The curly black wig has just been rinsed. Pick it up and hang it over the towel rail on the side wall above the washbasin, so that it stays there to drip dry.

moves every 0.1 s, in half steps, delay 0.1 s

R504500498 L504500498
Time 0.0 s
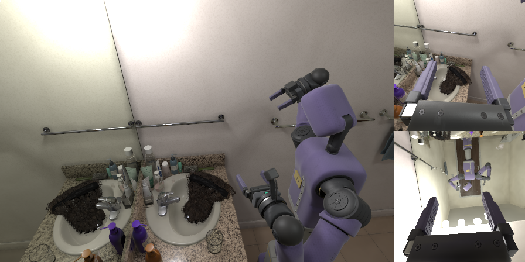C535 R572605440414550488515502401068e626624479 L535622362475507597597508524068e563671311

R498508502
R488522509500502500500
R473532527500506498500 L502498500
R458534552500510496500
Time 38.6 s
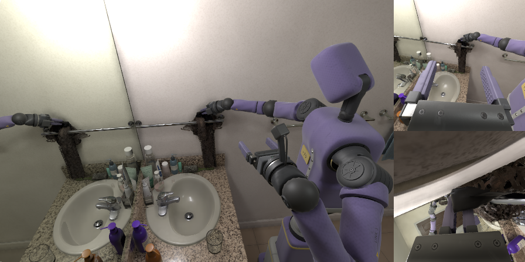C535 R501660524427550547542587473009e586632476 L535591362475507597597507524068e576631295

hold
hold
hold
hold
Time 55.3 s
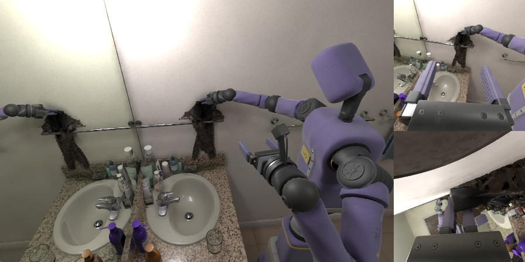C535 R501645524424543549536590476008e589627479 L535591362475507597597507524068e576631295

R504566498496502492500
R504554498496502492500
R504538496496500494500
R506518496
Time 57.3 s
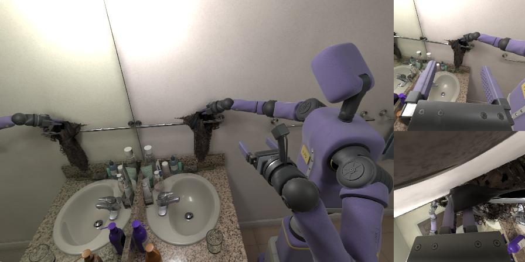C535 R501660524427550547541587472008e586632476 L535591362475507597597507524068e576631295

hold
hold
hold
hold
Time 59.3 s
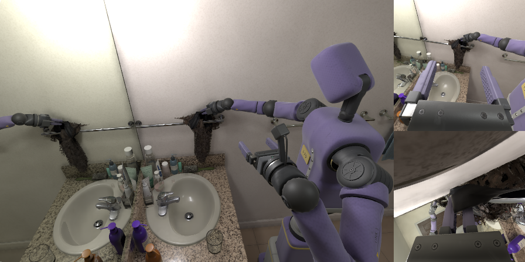C535 R501660524427550547541587472008e586632476 L535591362475507597597507524068e576631295

hold
hold
hold
hold
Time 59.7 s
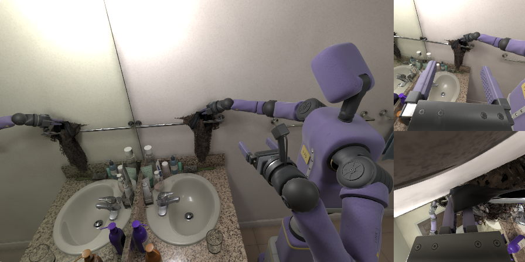C535 R501660524427550547541587472008e586632476 L535591362475507597597507524068e576631295

hold
hold
hold
hold
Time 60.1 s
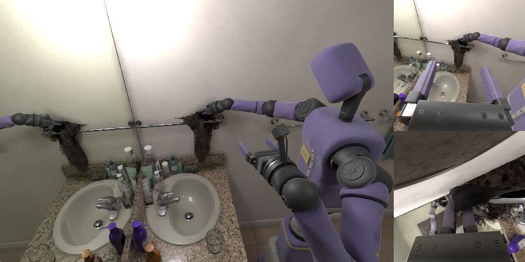C535 R501660524427550547541587472008e586632476 L535591362475507597597507524068e576631295

hold
hold
R505504486504496494500
R507512474506492490500
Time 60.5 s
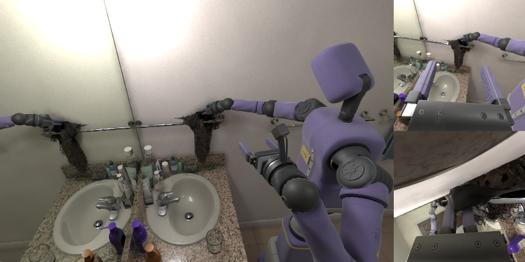C535 R501661524427550547542587473008e586632476 L535591362475507597597507524068e576631295

R506520464507486488500
R506528456509482486500
R506530458511480483500
R506530466511482483500
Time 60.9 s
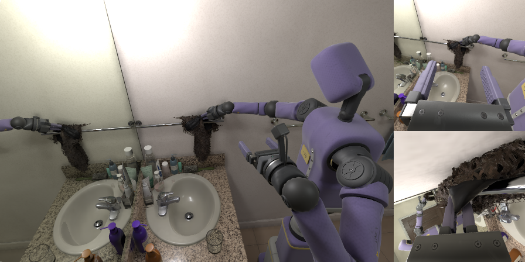C535 R501666516428554543553583484008e588633477 L535591362475507597597507524068e576631295

R505528472509484486500
R505524478508486490500
R505512488504492494500
hold
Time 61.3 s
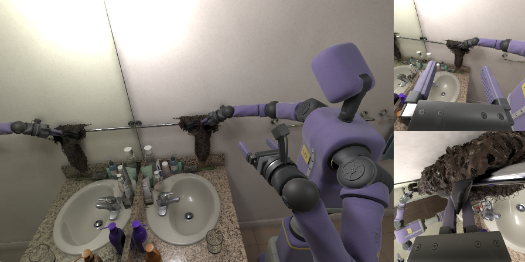C535 R502672511428558538562579496008e589634477 L535591362475507597597507524068e576631295

R504498498
hold
hold
hold
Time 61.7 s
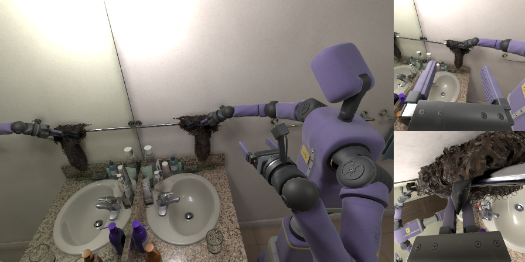C535 R502672512429559538562578496008e589634477 L535591362475507597597507524068e576631295

hold
hold
hold
hold
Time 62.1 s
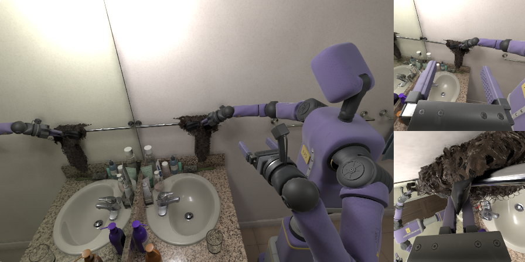C535 R502672512429559538562578496008e589634477 L535591362475507597597507524068e576631295

hold
hold
hold
hold
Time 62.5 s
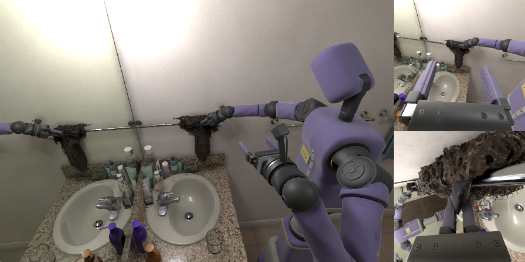C535 R502672512429559538562578496008e589634477 L535591362475507597597507524068e576631295

hold
hold
hold
hold
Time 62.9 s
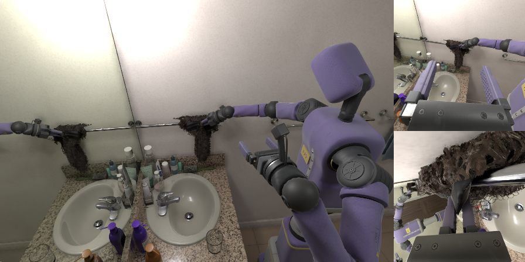C535 R502672512429559538562578496008e589634477 L535591362475507597597507524068e576631295

hold
hold
hold
hold
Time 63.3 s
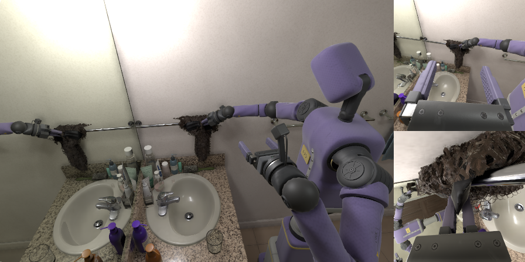C535 R502672512429559538562578496008e589634477 L535591362475507597597507524068e576631295

hold
hold
hold
hold
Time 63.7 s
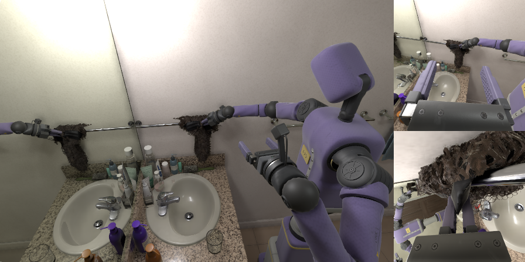C535 R502672512429559538562578496008e589634477 L535591362475507597597507524068e576631295

hold
hold
hold
hold
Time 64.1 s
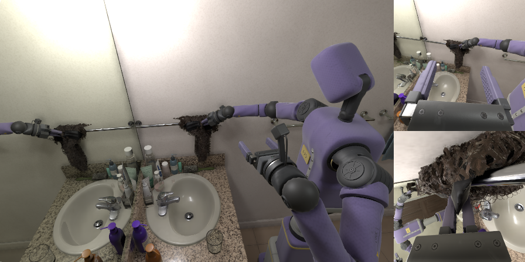C535 R502672512429559538562578496008e589634477 L535591362475507597597507524068e576631295

hold
hold
hold
hold
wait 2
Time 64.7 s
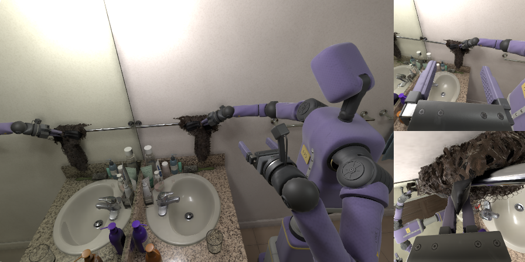C535 R502672512429559538562578496008e589634477 L535591362475507597597507524068e576631295

hold
hold
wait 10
R504498496500500500524
hold
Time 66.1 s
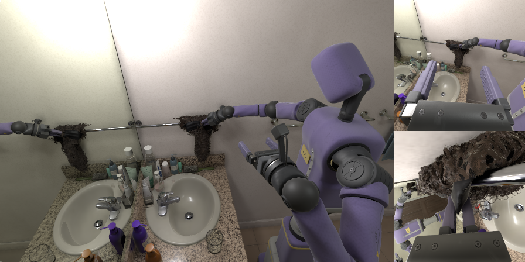C535 R502672512428559538562578496008e589634477 L535591362475507597597507524068e576631295

hold
hold
hold
hold
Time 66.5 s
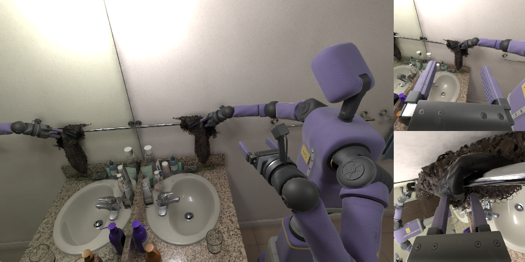C535 R502672511429559538562578496032e589634477 L535591362475507597597507524068e576631295

R504498494
R503498482
R506498468500500500503
R512498455
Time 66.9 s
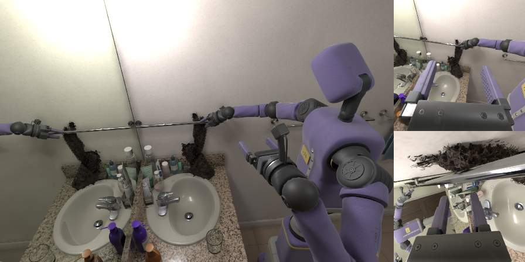C535 R502672509429559538562578496032e589634477 L535591362475507597597507524068e576631295

R521498445498498500517e522512501
R539498432494494498500
R554498423492492496515
R560500421490492496500
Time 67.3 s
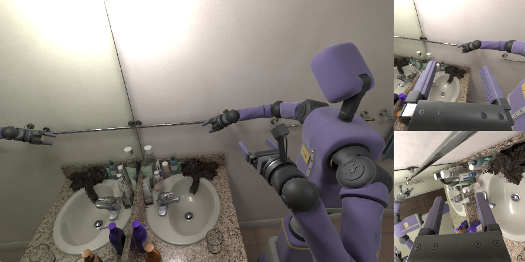C535 R507672496428560534563578495056e596635478 L535591362476507597597507524068e576631295

R559500427490492496506
R543500446494494496500
R528500465496496498500
R515500483
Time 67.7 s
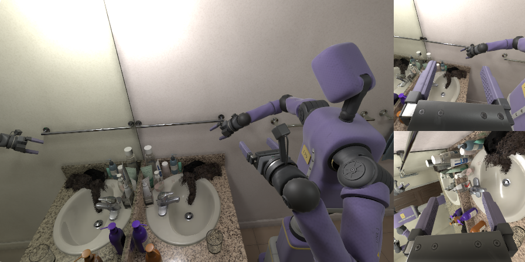C535 R518672483428564528565576494068e605629482 L535591362475507597597507524068e576631295

hold
R504498498
hold
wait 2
R504504500e498508500 L504506498e496506502
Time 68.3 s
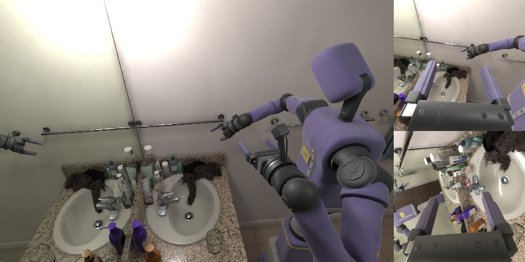C535 R518672482428564527565576494068e606627482 L535591362475507597597507524068e576631295

R504514500e498520498 L504516498e498514500
R504524500e498532498 L504524498e498524500
R504534498e498542498 L504534498e498532500
R504542498e498548498 L504542498e500540500
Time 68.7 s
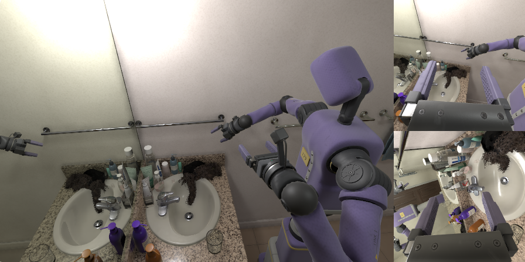C535 R518676482428564527565576494068e606631482 L535595362475507597597507524068e576634294

R504548498e500554496 L504550498e504546500
R504546500e500554496 L504548498e502544500
R504544500e498550496 L504544498e500542500
R504538498e498544498 L502540498e498538500
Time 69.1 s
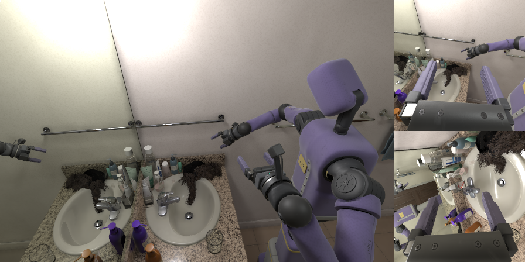C535 R518686482428564527565576494068e606642481 L535605362475507597597507524068e577644294

R504536498e498542498 L502538498e498538500
R504536498e498540500 L504536498e498536500
R504534498e498540500 L504536498e496536500
R504536500e498544500 L504538498e496538500
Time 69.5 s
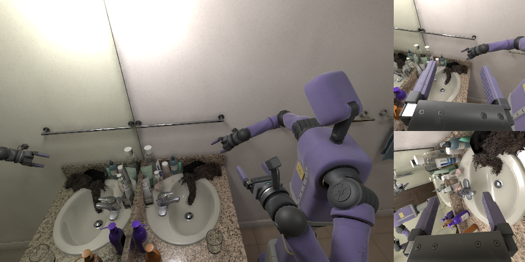C535 R519696482428564527565576494068e606651481 L535614362475507597597507524068e577652294

R504540500e498546498 L504542498e498542500
R504542498e498546498 L504542500e498542500
R504540498e498546498 L504542498e498540500
R504540500e498546498 L504542498e498540500
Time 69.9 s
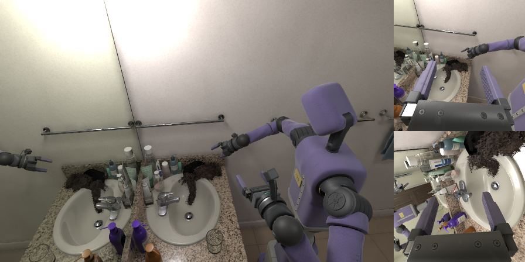C535 R519705482428564527565576494068e606660481 L535623362475507597597507524068e577661294

R504538500e498544498 L502540498e496540500
R504538498e496542500 L502538498e496538500
R504538498e496544500 L504540498e496540500
R502540500e498546498 L504542498e498542500
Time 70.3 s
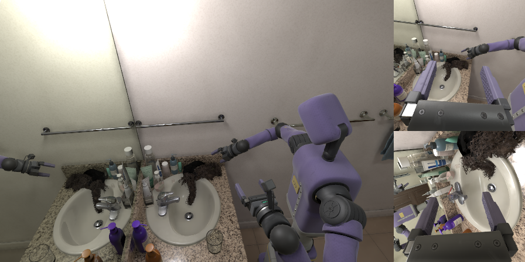C535 R519714481428564527565576494068e606670481 L535632362475507597597507524068e577670293

R502538500e498544498 L504538498e496538500
R504536500e498544498 L504538498e496538500
R504534498e498542500 L504538498e496538500
R504528498e498538502 L504530498e492532498
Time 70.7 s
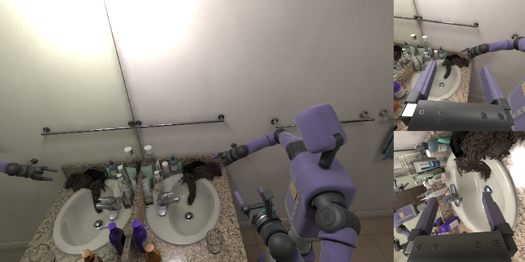C535 R519723482428564527565576494068e606679481 L535641362475507597597507524068e577679293

R504518500e498528502 L504518500e492522498
R504508500e498518498 L504508500
L504502498
hold
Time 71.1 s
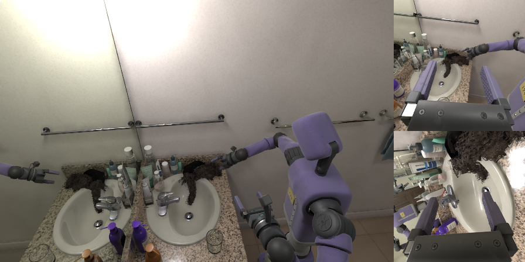C535 R518727482428564527565576494068e606685481 L535646362475507597597507524068e576684292

hold
hold
R500500504494506502500
R496502510486512505497
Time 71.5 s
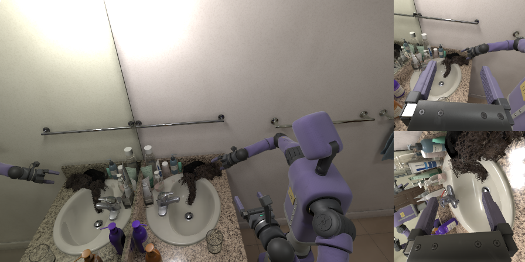C535 R519727482428564527565576493068e607685481 L535646362475507597597507524068e576684292

R495502516480518507500
R493502518478522509497
R491504518477522511500
R491502518477524511500
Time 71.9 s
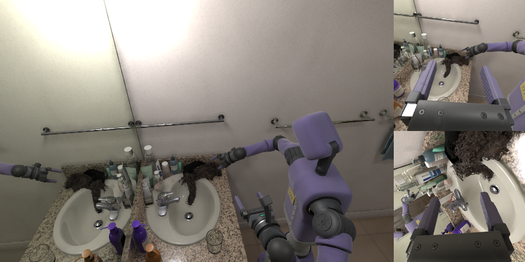C535 R516728485428564527558577472062e606689480 L535646362475507597597507524068e576684292

R493502518477524511500
R493502518477522511496
R493504518476522509500
R495502518474524509500
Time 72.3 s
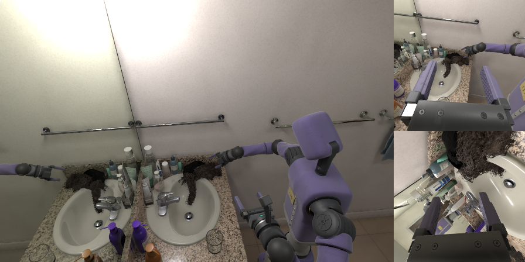C535 R514729490428563528545573449058e605693477 L535646362475507597597507524068e576684292

R495502518477524511500
R493502516477524511496
R493504516476524509500
R495504516476522509500
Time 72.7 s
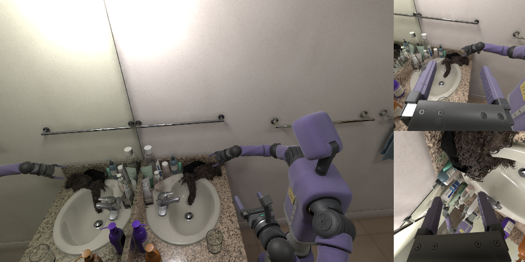C535 R512730494428564529528564429054e602697475 L535646362475507597597507524068e576684292

R495502516477522511500
R495502518477524511496
R495504518477524511500
R493504516477522511500
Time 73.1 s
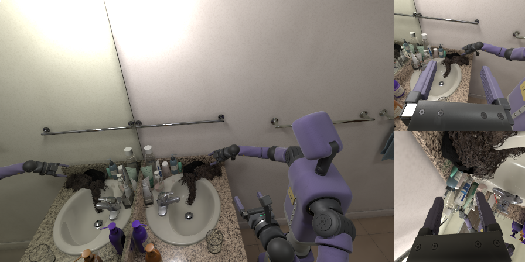C535 R510732498429563530510551415050e599701472 L535646362475507597597507524068e576684292

R493502516476522509500
R495504516476524509496
R495504516476524509500
R493502518477524511500
